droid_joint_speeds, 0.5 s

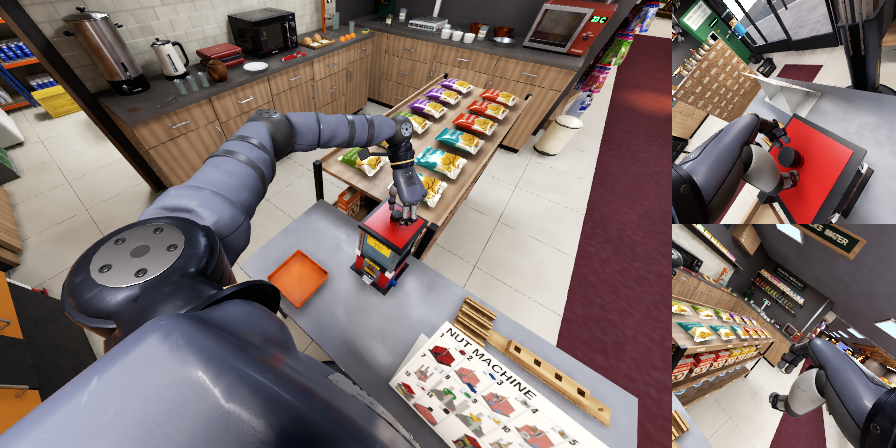R joints 96 107 -87 126 106 -28 -12, 460 -370 559, 51 24 -82, 75 34 57, 37, tips 15 20 124, 23 73 125, 6 73 126, -10 40 66, -21 39 60. L joints 82 39 -93 71 123 -79 -91, 542 183 331, 0 1 -100, 47 89 1, 43, tips 15 -17 124, 24 -75 125, 6 -76 126, -10 -40 61, -21 -39 56. Torso joints 879. Base. Head 40 52. Camera 108 48 823, 47 40 -79, 65 -76 0

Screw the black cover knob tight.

[0.00, -0.01, -0.01, 0.00, 0.00, 0.01, 0.00, 0.61, 0.000, 0.000, 0.000, 0.000, 0.000, 0.000, 0.000, 0.000, 0.000, 0.000, 0.000, 0.000, 0.000, 0.000, 0.000, 0.21, 0.45, -0.37, 0.82, -0.65, 1.23, 2.03, 0.55, 0.000, 0.000, 0.000, 0.000, 0.000, 0.000, 0.000, 0.000, 0.000, 0.000, -0.002, 0.007, -0.002, 0.000, 0.004, 0.002, 0.000, 0.000, 0.000, 0.00, 0.00]
